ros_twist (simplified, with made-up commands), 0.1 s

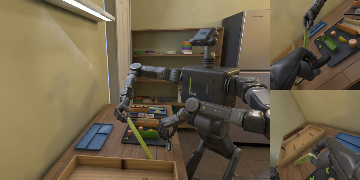R 479 -191 1000, 6 87 -49, 100 -8 -1, 7, tips 15 33 124, 24 55 125, 7 55 126, -10 43 56, -22 42 51. L 367 9 948, 1 -12 -99, -63 77 -10, 19, tips 17 -29 124, 21 -65 126, 4 -63 125, -12 -61 122, -24 -49 104. Base. Camera 967 535 1404, -58 -77 -26, -79 61 -2

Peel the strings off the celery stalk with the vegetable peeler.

right_twist: {linear: {x: 0.000, y: 0.000, z: 0.000}, angular: {x: 0.00, y: 0.00, z: 0.00}}
right_gripper: {position: 0.000}
right_thumb: {thumb_x: 0.000, thumb_y: 0.000, thumb_z: 0.000}
right_index: {index_x: 0.000, index_y: 0.000, index_z: 0.000}
right_middle: {middle_x: 0.000, middle_y: 0.000, middle_z: 0.000}
right_ring: {ring_x: 0.000, ring_y: 0.000, ring_z: 0.000}
right_little: {little_x: 0.000, little_y: 0.000, little_z: 0.000}
left_twist: {linear: {x: 0.031, y: -0.106, z: 0.069}, angular: {x: -0.35, y: -0.07, z: -0.60}}
left_gripper: {position: 0.005}
left_thumb: {thumb_x: 0.000, thumb_y: 0.000, thumb_z: 0.000}
left_index: {index_x: 0.000, index_y: 0.000, index_z: 0.000}
left_middle: {middle_x: 0.000, middle_y: 0.000, middle_z: 0.000}
left_ring: {ring_x: 0.000, ring_y: 0.000, ring_z: 0.000}
left_little: {little_x: 0.000, little_y: 0.000, little_z: 0.000}
cmd_vel: {linear: {x: 0.000, y: 0.000}, angular: {z: 0.00}}
